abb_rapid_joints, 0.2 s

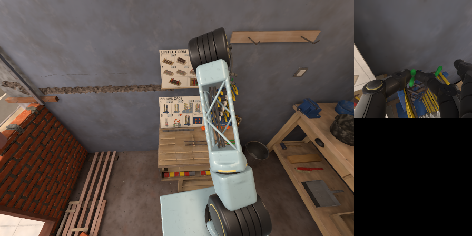R joints -6 46 -33 95 -1 -12 116, 945 -333 473, 73 -46 -51, -53 -85 2, 3, tips 0 -14 175, 30 94 176, 0 12 177, -30 94 176. Torso joints 728. Base. Camera 19 190 1078, 67 -11 -74, -16 -99 0
MoveAbsJ [-5.9,45.9,-32.7,94.7,-0.8,-12.4,116.3], vmax, fine, tool0;
g_MoveTo 2.6;
Set_thumb [0.0,-14.2,174.7];
Set_index [30.3,94.4,176.3];
Set_middle [0.0,11.7,177.2];
Set_ring [-30.3,94.3,176.3];
Set_torso [728.1];
Set_base [0.0,0.0,0.0];

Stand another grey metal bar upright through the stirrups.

MoveAbsJ [-5.8,45.8,-32.6,94.9,-0.8,-12.5,116.3], vmax, fine, tool0;
g_MoveTo 0.0;
Set_thumb [0.0,14.9,158.6];
Set_index [30.3,95.0,175.5];
Set_middle [0.0,-34.2,145.2];
Set_ring [-30.3,94.9,175.5];
